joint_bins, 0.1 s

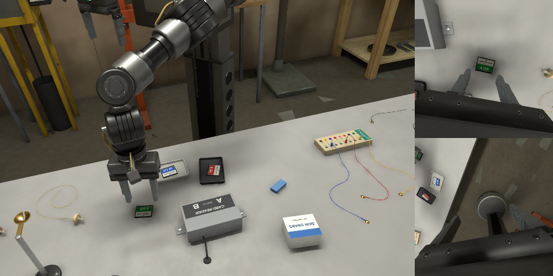R joints 145 -12 -131 97 -29 47 -155, 455 38 318, 0 0 -100, 0 -100 0, 110. L joints 91 14 -130 42 -60 25 -20, 693 320 41, 6 4 -100, 56 -83 0, 56. Torso joints 781. Camera 1026 765 624, -64 -45 -62, -54 84 -5

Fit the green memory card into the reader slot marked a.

128 128 128 128 128 128 128 255 127 128 128 128 129 127 128 130 128
